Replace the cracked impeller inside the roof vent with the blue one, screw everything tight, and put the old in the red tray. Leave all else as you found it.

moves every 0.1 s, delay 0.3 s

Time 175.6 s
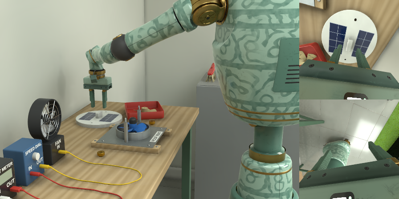C515 R650637692500600501597499525110e654587619 L443620662500600500404500528042e478546602

L500508500
L500504500
hold
hold
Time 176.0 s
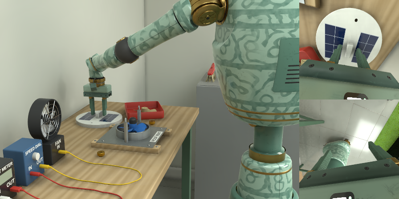C515 R650637692500600501597499525110e654587619 L443626662500600500404500528042e480548604

hold
L500499500500500500460
L500499500500500500460
L501500500500500500473
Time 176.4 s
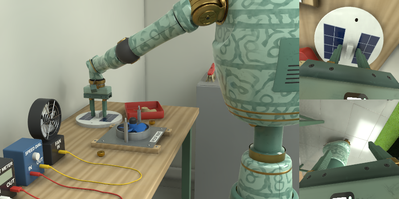C515 R650637692500600501597499525110e654587619 L443628662500600500404500528042e480549605

hold
L501493499
L501480499
L502467495
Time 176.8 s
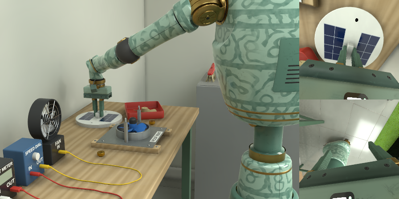C515 R650637692500600501597499525110e654587619 L443628662500600500404500528015e480549605

L507458489
L512456482
L516459474
L521466467
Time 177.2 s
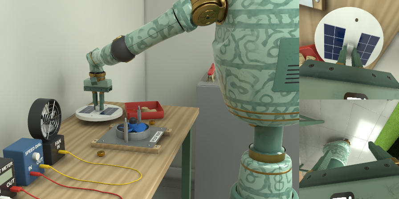C515 R650638692500600501597499525110e654587619 L444618661499600500404500528015e477546599

L524474462500500499500
L527481459
L529485457
L529489456
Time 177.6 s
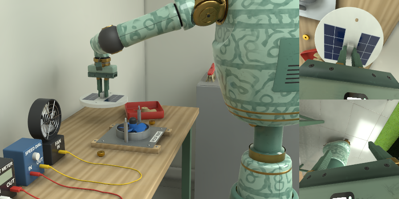C515 R650637692500600501597499525110e654587619 L452601649499600501404499528015e468536581

L529493456
L529495456
L528496456e507453484
L528497456
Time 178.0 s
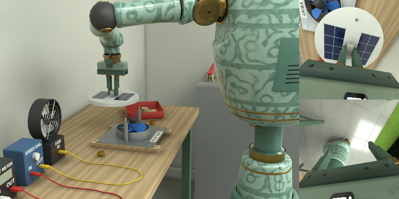C515 R650637692500600501597499525110e654587619 L465596628499600501404499528015e465510562

L527499458
L523503465
L516509476
L509512486
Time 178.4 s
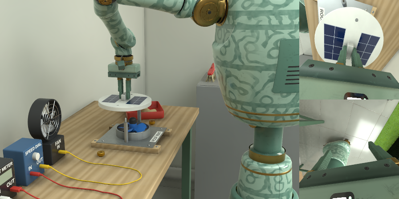C515 R650637692500600501597499525110e654587619 L477595610499600501404499528015e468492556

L504513494
L501510498
L500504500
hold
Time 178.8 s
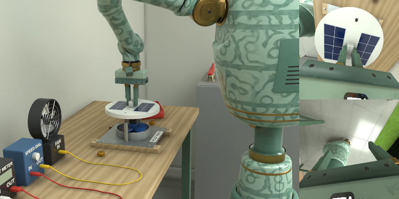C515 R650637692500600501597499525110e654587619 L482599603500600500404500528015e469490556

hold
L500500500
L499501500
L499502500
L500502500
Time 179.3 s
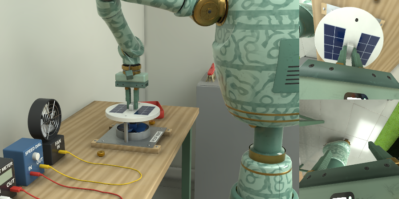C515 R650637692500600501597499525110e654587619 L482602602500600500404500528015e468493556

L501502500
L501502500
L500501500
hold
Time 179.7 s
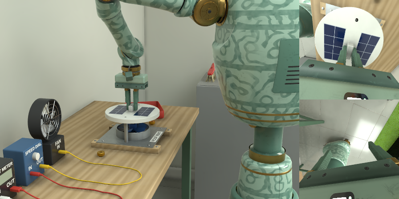C515 R650637692500600501597499525110e654587619 L482603603500600500404500528015e468494557

hold
L501503499
L501507499
L500507500
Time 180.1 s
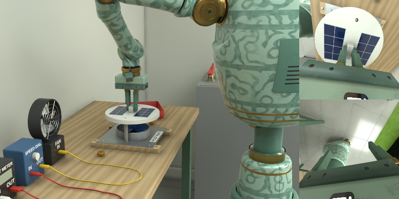C515 R650637692500600501597499525110e654587619 L482603603500600500404500528015e467494557

L499504500
L500502500
hold
hold
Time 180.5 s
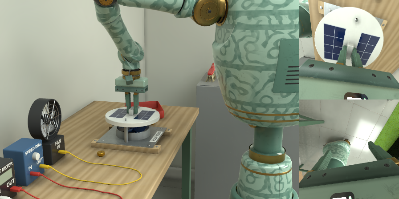C515 R650637692500600501597499525110e654587619 L482606602500600500404500528015e467497557

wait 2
L501501500500500500527
hold
L500500500
hold
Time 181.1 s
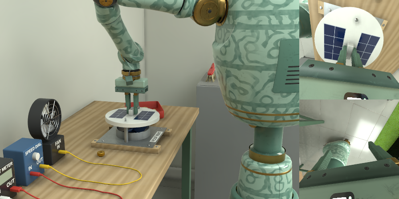C515 R650637692500600501597499525110e654587619 L482606602500600500404500528015e467497557

L500493499
L500481499
L497476495500499500500
L490480486500497500500
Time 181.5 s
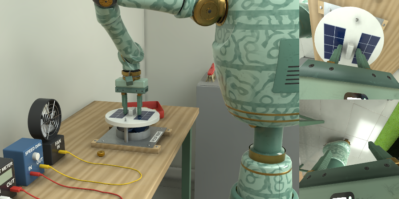C515 R650637692500600501597499525110e654587619 L482606602500600500404500528042e467496557

L482489475500496500500
L475499464500496500500e510478490
L470507458500496500500
L469512457500496500500
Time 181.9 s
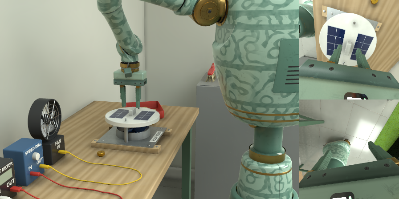C515 R650637692500600501597499525110e654587619 L480598600499600500403499526042e470487555

L471517458500496500500
L472522461500496500500
L476529467500496500500
L482535475499497500500
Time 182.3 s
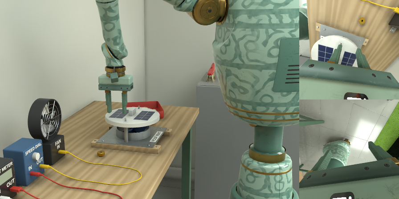C515 R650637692500600501597499525110e654587619 L466601580500600500402500519042e473481552

L489534484499497500500
L495527493500497501500
L499517498500498501500
hold
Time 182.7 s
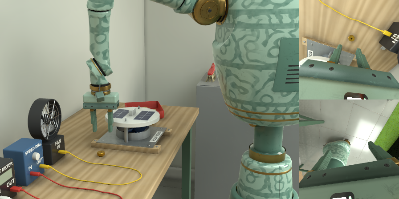C515 R650637692500600501597499525110e654587619 L457613568500600500401500514042e470489552

L500501500
hold
hold
L500509501
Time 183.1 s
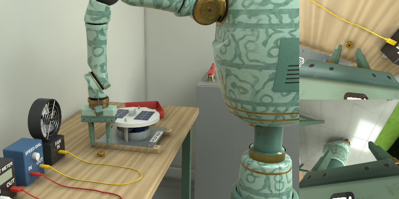C515 R650637692500600501597499525110e654587619 L456621566500600500401500511042e468496554

L500519501
L500521501
L499517500
L500512500
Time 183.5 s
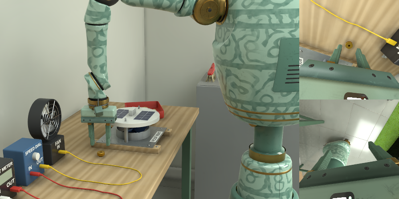C515 R650637692500600501597499525110e654587619 L456624566500600500401500511042e467500555

L500508500
L500504500
hold
hold
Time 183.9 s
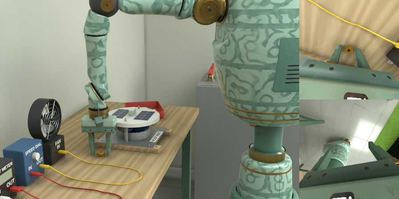C515 R650637692500600501597499525110e654587619 L456631567500600500401500511042e466505556

L500500500500500500460
L500500500500500500460
L500500500500500500473
hold
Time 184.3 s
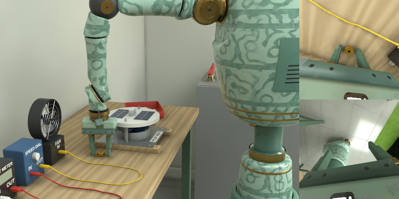C515 R650637692500600501597499525110e654587619 L456632567500600500401500511042e466506556

L500497500
L500487500
L500476500500498500500
L502466501500486499500
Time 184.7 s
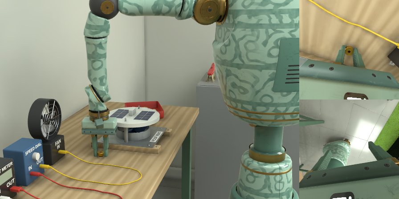C515 R650637692500600501597499525110e654587619 L456632567500600500401500511023e466506556

L504460502500473499500e509463491
L506460503500461500500
L508462506500453500500
L514466511500450499500
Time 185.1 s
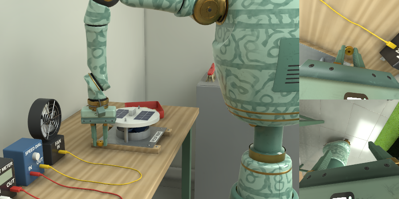C515 R650637692500600501597499525110e654587619 L456618567500600500401500490023e468493553

L520471516500449499500
L523476519500450499500e507476514
L525480521500451499500e508482505
L526484521500451500500e507490496
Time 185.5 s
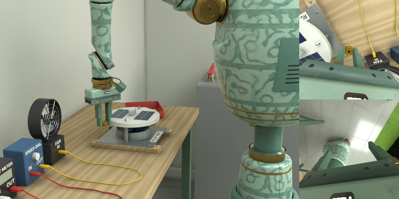C515 R650637692500600501597499525110e654587619 L462603572500600500434500425023e473478557

L526489521500449500500e504498490
L520499517500448500500e498510488
L513510511500450499500e494520488
L507514506500456499500e493521491
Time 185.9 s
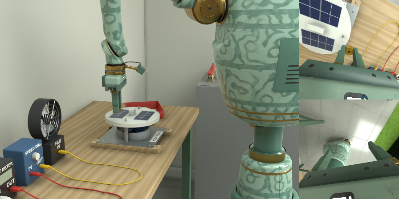C515 R650637692500600501597499525110e654587619 L473596581500600500503500400023e475473556

L503513502500465500500
L501507500500479501500
hold
hold
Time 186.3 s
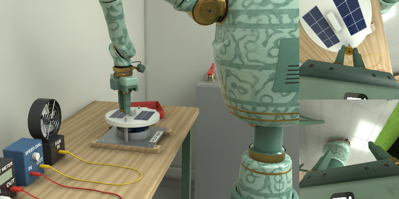C515 R650637692500600501597499525110e654587619 L476600584501600500559500419023e473479553

hold
L500504500500494500500
L500507500500488500500
L500507500500492500500
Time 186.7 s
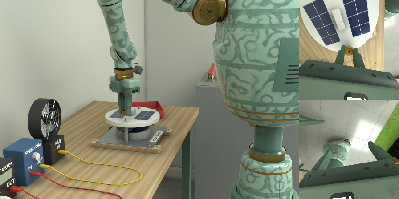C515 R650637692500600501597499525110e654587619 L476601584500600500568500427023e473482552

L500505500
L500503500500499500500
L500502500
hold
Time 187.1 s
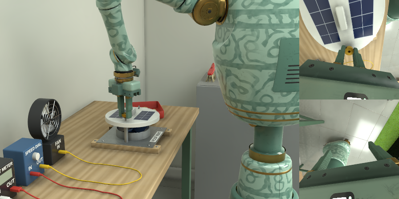C515 R650637692500600501597499525110e654587619 L476604584500600500576500435023e471485552

hold
hold
L500502500
L500504500500504500500
L500503500500525500500
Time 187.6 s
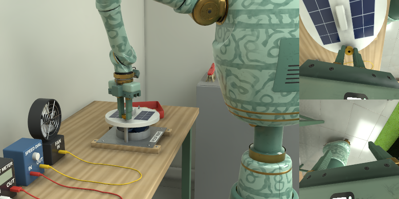C515 R650637692500600501597499525110e654587619 L476605584500600500576500435023e471485552

L500501500500547500500
L500500500501557500500
L500500499501558500500
L500500499500558500500
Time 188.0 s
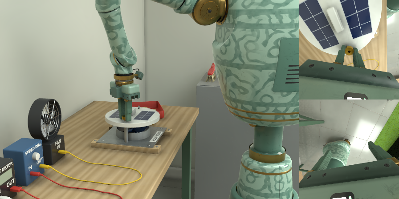C515 R650637692500600501597499525110e654587619 L476606584500600500548500412023e470486553

L500500499500558500500
L500500499501558500500
L500500499501558500500
L500500499500559500500
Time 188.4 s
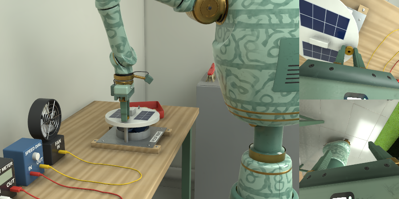C515 R650637692500600501597499525110e654587619 L476606584500600500462500408023e470484559

L500500498500559500500
L499500498500558500500
L499499498500558500500
L499499498500558500500
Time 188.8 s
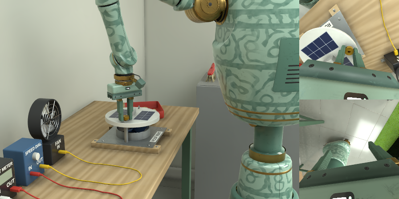C515 R650637692500600501597499525110e654587619 L477606584500600500408500462023e469482564

L499499498500558500500
L499499498500558500500
L499499498500558500500
L498499498500558500500
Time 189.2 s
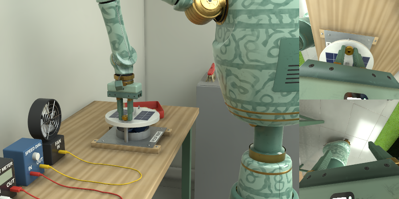C515 R650638692500600501597499525110e654587619 L477606584500600500412500547023e469480572

L498499498500558500500
L498499498501558500500
L498499498501559500500
L498499498501558501500
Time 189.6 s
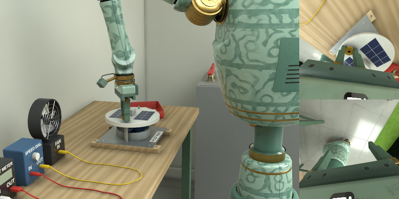C515 R651638692500600501597499525110e654587619 L477606584500600500492500600023e470479582

L498499498501558501500
L498499498501558500500
L498499498500558500500
L498499498500558500500
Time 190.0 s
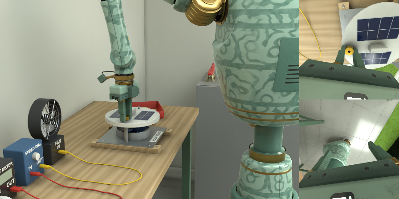C515 R650638692500600501597499525110e654587619 L477606584500600500564500577023e470479586

L498499498500554500500
L499499498500534500500
hold
L499499498500502500500
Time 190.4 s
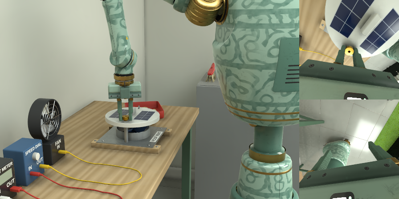C515 R650638692500600501597499525110e654587619 L477606584500600500600500499023e471480593

hold
L499499498500495500511
L499499498500474500500
L499499499500452500500
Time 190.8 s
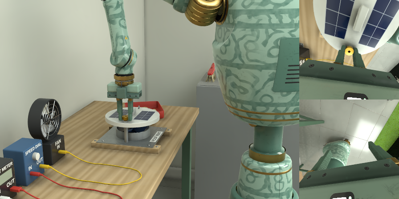C515 R650638692500600501597499525110e654587619 L477606584500600500598500478023e472480596

L500499500500443500500
L500499501500442500500
L500500500500442501500
L500500500499442501500
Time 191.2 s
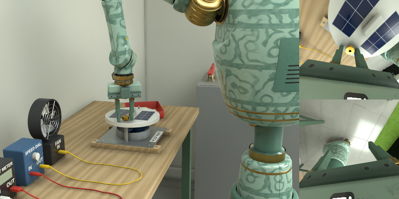C515 R650637692500600501597499525110e654587619 L476606584500600500596500527034e471480592

L500500500500442500500
L500499500500442500500
L501500500500442500500
L500500500500443500500
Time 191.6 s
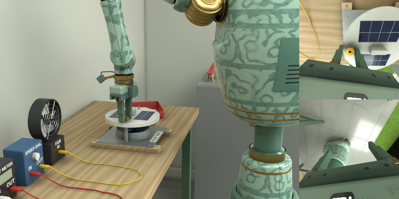C515 R650637692500600501597499525110e654587619 L476606584500600500540500592034e470479585

L500500500499443500500
L500499500499442500500
L500499500500442500500
L501500500500443500500
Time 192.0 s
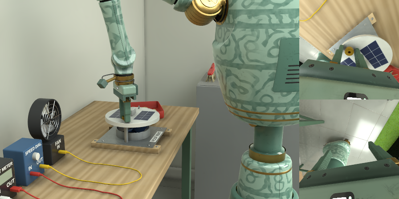C515 R650637692500600501597499525110e654587619 L476606584500600500453500589034e469480578

L500500499500443500500
L500500500499442500500
L500500500499443500500
L500499500500443500500
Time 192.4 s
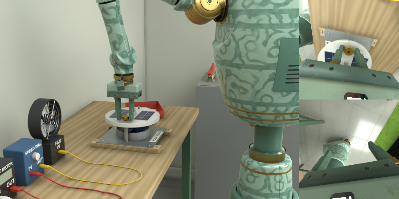C515 R650637692500600501597499525110e654587619 L476606584500600500402500520034e469480571

L500499500500442500500
L501500500500442500500
L501500500500442500500
L500500500500442500500
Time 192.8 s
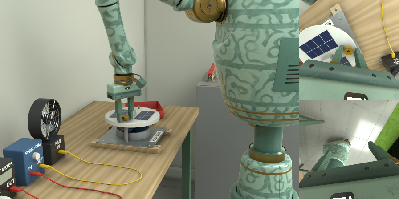C515 R650637692500600501597499525110e654587619 L476606584500600500431500428034e470483560

L500500500499442500500
L500499500499442500500
L500499500500442500500
L500500500500446500500
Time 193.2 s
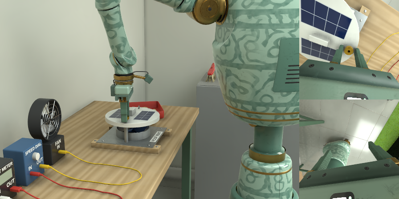C515 R650637692500600501597499525110e654587619 L476606584500600500512500401034e470485555

L500500500500467500500
L500499500500489500500
hold
hold
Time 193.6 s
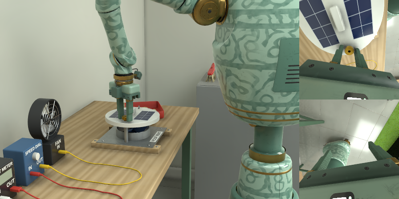C515 R650637692500600501597499525110e654587619 L476606584500600500575500434034e471487552

L500500499500525500466
L500500499500549500500
L500500500501558500500
L501500500501558500500
